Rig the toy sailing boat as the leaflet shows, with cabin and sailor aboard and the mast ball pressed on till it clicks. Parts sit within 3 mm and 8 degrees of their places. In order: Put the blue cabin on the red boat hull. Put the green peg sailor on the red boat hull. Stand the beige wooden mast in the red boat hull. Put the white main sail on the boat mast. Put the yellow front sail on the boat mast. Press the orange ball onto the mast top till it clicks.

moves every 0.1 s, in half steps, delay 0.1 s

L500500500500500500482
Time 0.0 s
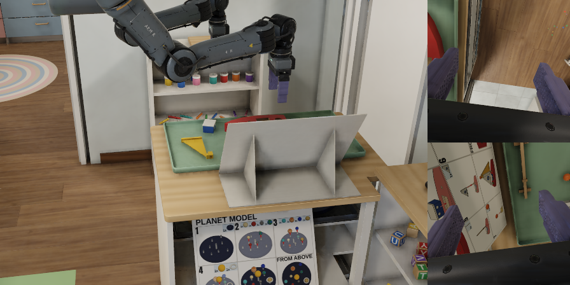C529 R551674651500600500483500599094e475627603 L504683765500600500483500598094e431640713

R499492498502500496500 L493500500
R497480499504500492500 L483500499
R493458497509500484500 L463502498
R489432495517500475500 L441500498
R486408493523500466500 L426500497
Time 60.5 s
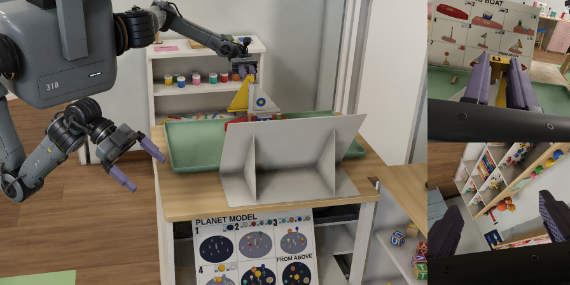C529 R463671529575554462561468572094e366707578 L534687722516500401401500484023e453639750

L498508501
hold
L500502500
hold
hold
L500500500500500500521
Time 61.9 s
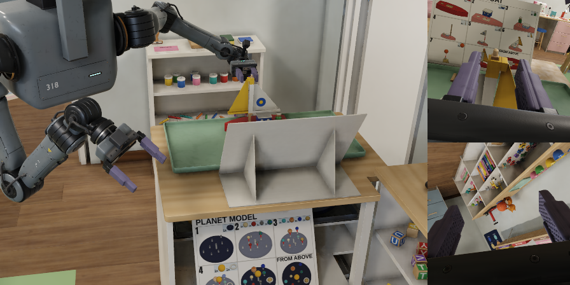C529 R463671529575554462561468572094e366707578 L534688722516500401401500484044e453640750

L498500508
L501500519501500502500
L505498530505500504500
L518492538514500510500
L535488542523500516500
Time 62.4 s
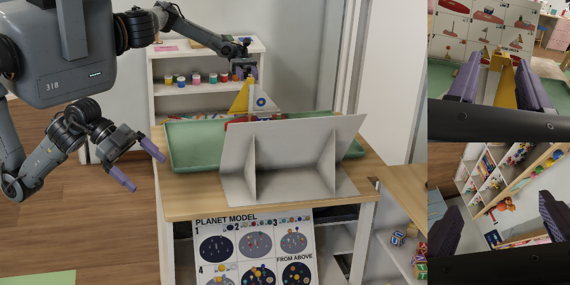C529 R463671529575554462561468572094e366707578 L535688728516506402401497483044e457637750

L552486535532498522500
L564486527538496528500
L565498512542492530500
L562516492542490530500
L557532477542490527500
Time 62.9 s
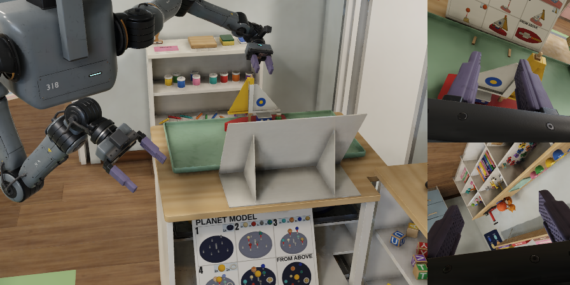C529 R463671530575554462561468572094e366707578 L550686734515540409405481476044e470623747

L552546463544488526500
L548554456544484526500
L547556455543484524500e555464464
L545556456544482523500e557474460
L541556456546480522500e554482459
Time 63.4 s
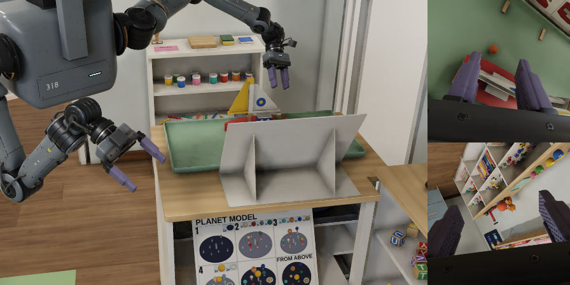C529 R463671529575554461561468572094e366707578 L565701722510578439417473451044e488608737

L526556456545480521500
L508558454544480519500
L492560455544478516500
L480560456545478513500
L475556459543480510500
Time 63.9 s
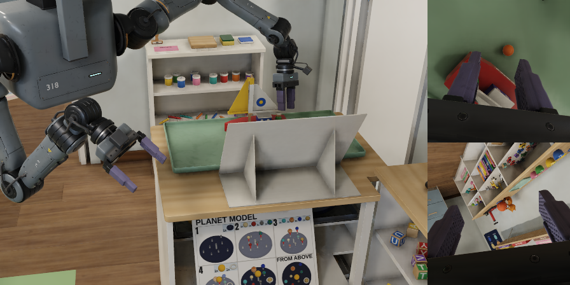C529 R463671529574554461561468572094e366707578 L566718709503597478434486427044e499608728

L477550465536482507500
L483542475528486506500
L490532485517492503500
L496522493
L499514498503500501500
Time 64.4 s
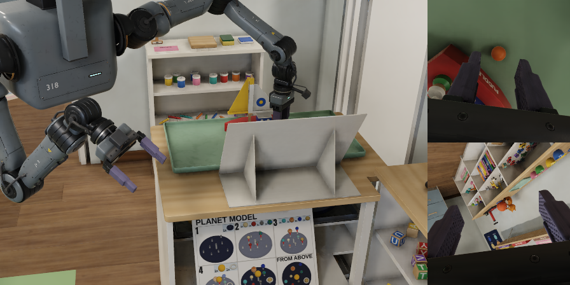C529 R463671529575554461561468572094e366707578 L562728703500600500442500418044e504615724

hold
L502502499
hold
hold
hold
L500508500
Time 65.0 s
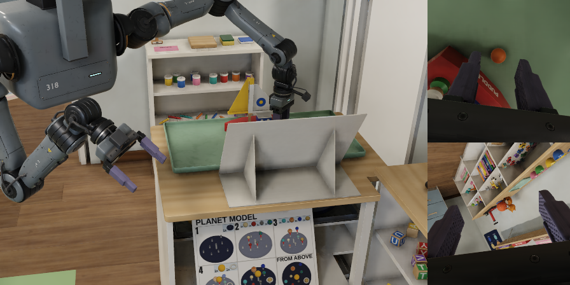C529 R463671529575554462561468572094e366707578 L562729703500600500442500418044e505616723

L500516500
L500524500
L500530500
L500532500
L500526500
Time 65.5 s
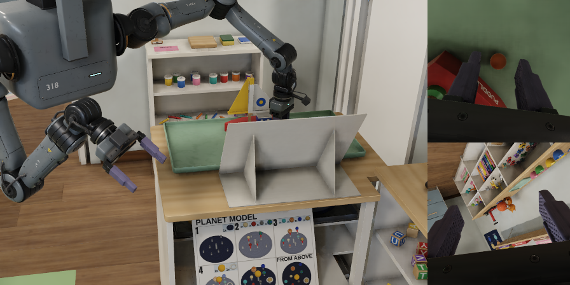C529 R463671529575554462561468572094e366707578 L562735703500600500442500418044e507620722

L501516502
L500510500
hold
L500502500
hold
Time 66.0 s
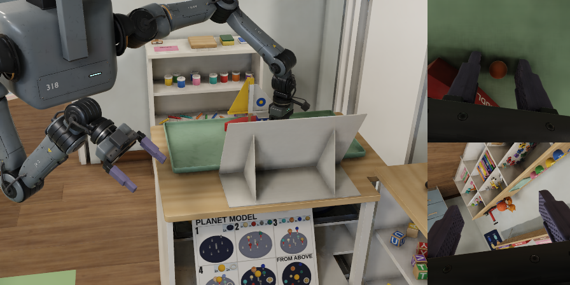C529 R463671529575554462561468572094e366707578 L562739703500600500442500418044e507621721

L500500500498498501500
hold
L500500500500500500500
L500500500500500500460
L500500500500500500460
L500500500500500500460
hold
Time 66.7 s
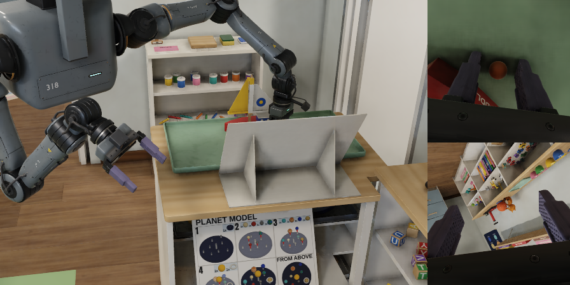C529 R463671529575554462561468572094e366707578 L562739703500600500443500418044e507621721

L500500500500500500460
L500500500500500500473
hold
hold
L500498500
L500492500
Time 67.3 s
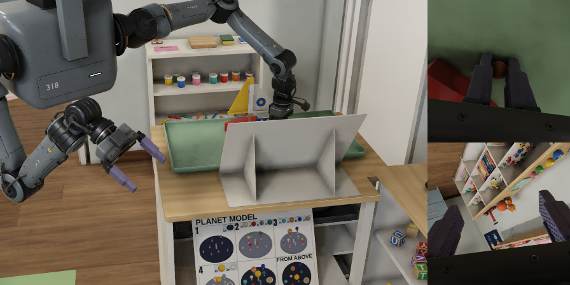C529 R463671529575554462561468572094e366707578 L562739703500600500443500418020e507621721

L500484500
L497468502500498500500
L493448504500494500500
L488426511500486500500
L481412515500482500500
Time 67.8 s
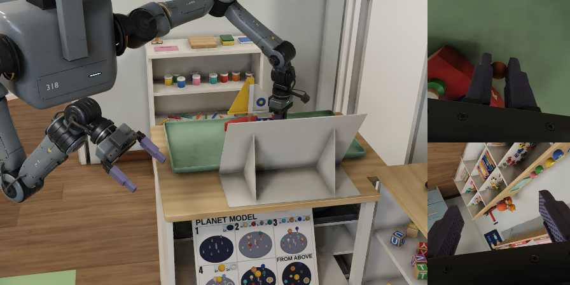C529 R463671529575554462561468572094e366707578 L561727704500600500447500415020e503613724

L477402515500478500500e457442529
L472398516498474501500
L472398519499474503500
L472398519501474502500
L472400519501474502500
